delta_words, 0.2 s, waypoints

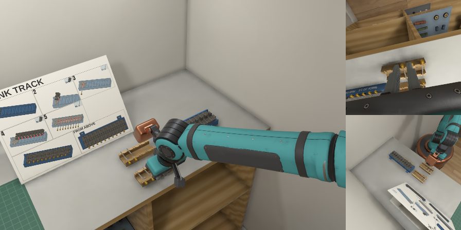R -41 773 646, -20 94 28, -81 0 -59, 16. Camera 824, 0 64 77, 100 0 0

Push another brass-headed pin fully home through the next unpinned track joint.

R down 17 away 8
